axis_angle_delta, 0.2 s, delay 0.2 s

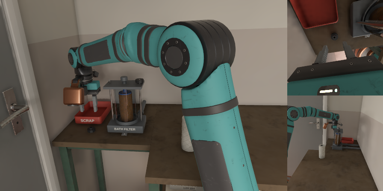R 794 117 111, 0 0 -100, -58 -82 0, 48. Camera -50 324 469, 81 -47 -35, -51 -86 -4

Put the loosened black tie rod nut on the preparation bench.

position: -0.1 0.0 -3.4; rotation: 0.88 -0.25 -0.40 0.1
